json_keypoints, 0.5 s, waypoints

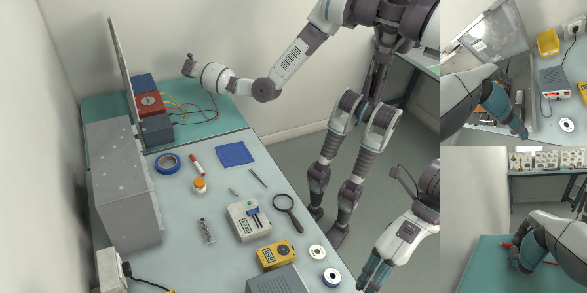R 125 -843 -1, -34 -42 -84, -77 64 -1, 0, tips 26 43 133, 28 68 135, 9 54 83. L 755 394 319, 0 0 -100, -100 0 0, 119, tips 21 13 152, 30 -130 154, 6 -130 154. Base. Camera 1286 408 1088, -51 -52 -69, -70 71 -2
{"right": {"points": [166.2, -792.5, 99.5, 132.8, -849.3, -1.3, 117.5, -836.4, -1.5], "thumb": [25.6, 42.9, 132.7], "index": [27.9, 67.8, 135.2], "middle": [8.9, 54.3, 83.4]}, "left": {"points": [755.1, 393.8, 439.4, 685.5, 393.7, 319.5, 824.5, 393.7, 319.4], "thumb": [21.4, 13.5, 151.9], "index": [29.9, -129.6, 153.6], "middle": [5.8, -130.1, 154.5]}, "base": [0.0, 0.0, 0.000]}

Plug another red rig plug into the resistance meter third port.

{"right": {"points": [170.1, -795.5, 124.1, 142.0, -854.8, 23.1, 125.5, -843.4, 23.0], "thumb": [25.2, 50.7, 130.1], "index": [28.9, 60.9, 132.3], "middle": [8.9, 55.3, 78.7]}, "left": {"points": [755.0, 393.0, 439.8, 685.4, 393.0, 319.8, 824.4, 393.0, 319.7], "index": [30.0, -129.5, 153.6]}}
